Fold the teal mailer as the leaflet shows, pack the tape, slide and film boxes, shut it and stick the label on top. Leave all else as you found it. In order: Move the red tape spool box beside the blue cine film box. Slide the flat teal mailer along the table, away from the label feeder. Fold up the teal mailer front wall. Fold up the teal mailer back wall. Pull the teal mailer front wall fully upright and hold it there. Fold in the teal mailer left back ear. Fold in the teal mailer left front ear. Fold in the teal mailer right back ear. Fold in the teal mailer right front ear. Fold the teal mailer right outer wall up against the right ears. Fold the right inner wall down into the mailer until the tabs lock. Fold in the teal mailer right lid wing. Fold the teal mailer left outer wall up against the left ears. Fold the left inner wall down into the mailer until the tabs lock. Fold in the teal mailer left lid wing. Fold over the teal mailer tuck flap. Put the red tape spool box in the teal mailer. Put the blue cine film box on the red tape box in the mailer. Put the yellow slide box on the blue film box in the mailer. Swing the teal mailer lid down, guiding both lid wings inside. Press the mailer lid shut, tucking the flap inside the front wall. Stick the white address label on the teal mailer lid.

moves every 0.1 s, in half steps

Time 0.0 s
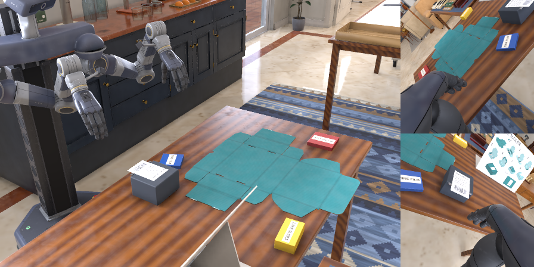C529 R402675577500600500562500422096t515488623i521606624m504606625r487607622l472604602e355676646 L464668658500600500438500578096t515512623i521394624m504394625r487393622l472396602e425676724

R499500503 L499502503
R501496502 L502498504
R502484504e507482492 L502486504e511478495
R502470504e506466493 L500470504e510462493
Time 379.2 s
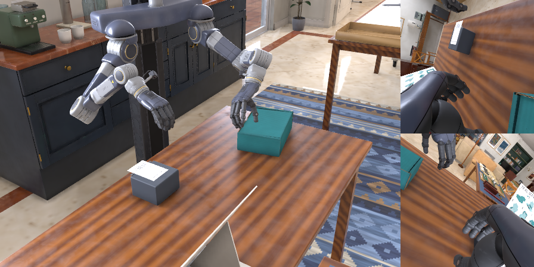C529 R459680586526595483574469440037t515520625i521572625m504572625r487573622l472575609e375685638 L536678588523591465586498551065t515493625i521413625m504413625r487413622l472411609e543657689

R413534419472494467500t500502500i500500501m500499500
R415534418472494467500i500501500
R415534418473494469500m500501500e540544554
R415536420473494469500e546532523
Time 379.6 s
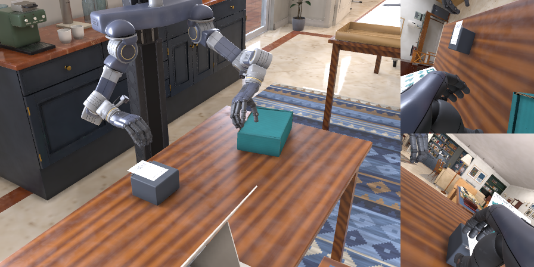C529 R442687567549580467564441452036t515521625i521572625m504572625r487573622l472575609e378698659 L536678588523591465586498551065t515493625i521413625m504413625r487413622l472411609e543657688

R422536425473494470500
R432530437478496475500
R447522451482496480500
R472510473489498490500
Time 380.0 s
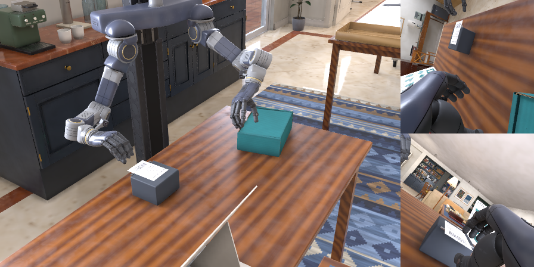C529 R429692554564564458553424464036t515521625i521572625m504572625r487573622l472575609e382700657 L536678588523591465586498551065t515493625i521413625m504413625r487413622l472411609e543657689

R492502493
hold
hold
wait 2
R502502504
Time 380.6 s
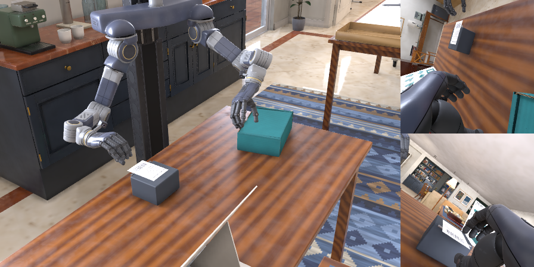C529 R429692553564564458553423464036t515521625i521572625m504572625r487573622l472575609e382699656 L536678588523591465586498551065t515493625i521413625m504413625r487413622l472411609e543657689

R502504504
hold
hold
R501500502
hold
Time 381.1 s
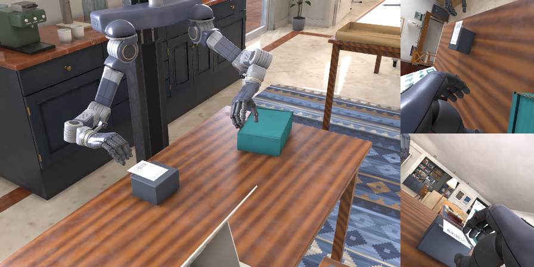C529 R429692554564564458554424464036t515521625i521572625m504572625r487573622l472575609e382699656 L536678588523591465586498551065t515493625i521413625m504413625r487413622l472411609e543657689

R511504495
R527514481
R537518475
R536514477
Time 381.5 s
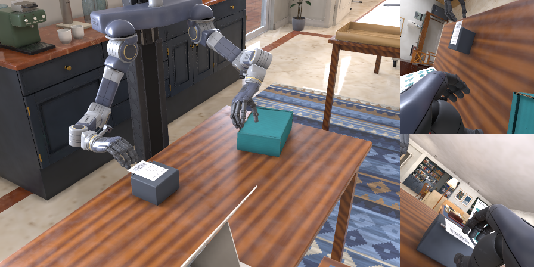C529 R434695550564564458554424464036t515521625i521572625m504572625r487573622l472575609e383699653 L536678588523591465586498551065t515493625i521413625m504413625r487413622l472411609e543657689

R531506482500502500500
R528504483
R521502488e498494486
Re494494492
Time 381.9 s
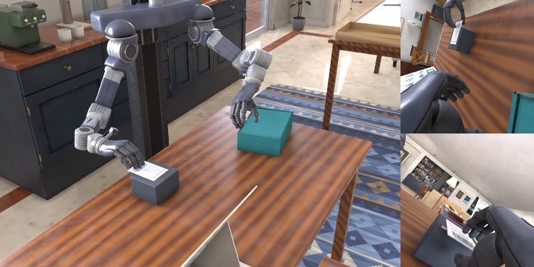C529 R440696546563565458553424464036t515521625i521572625m504572625r487573622l472575609e384698649 L536678588523591465586498551065t515493625i521413625m504413625r487413622l472411609e543657689

hold
hold
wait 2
Rt500505500i500497500m500496500r500496500l500496500
Rt500506500i500496500m500495500r500495500l500495500
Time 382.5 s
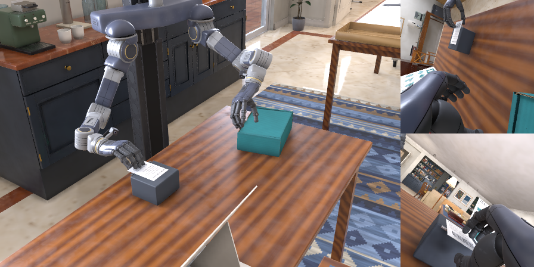C529 R440696546563565457553424464034t515523625i521572625m504571625r487572622l472573609e384698649 L536678588523591465586498551065t515493625i521413625m504413625r487413622l472411609e543657689

Ri500496500m500495500r500495500l500495500
Rt500505500i500496500m500495500r500495500l500494500
Rt500505500i500496500m500495500r500495500l500494500
Ri500496500m500495500r500495500l500494500
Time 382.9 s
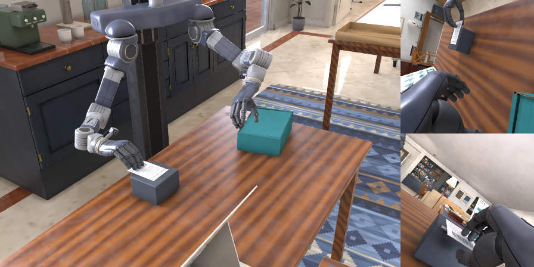C529 R440696546563565457553424464020t515530625i521566625m504564625r487565622l472566609e384698649 L536678588523591465586498551065t515493625i521413625m504413625r487413622l472411609e543657689

Rt500504500i500496500m500495500r500495500l500494500
Rt500505500i500496500m500495500r500495500l500494500
Rt500505500i500496500m500499500r500495500l500494500
Rt500505500i500496500r500494500l500494500
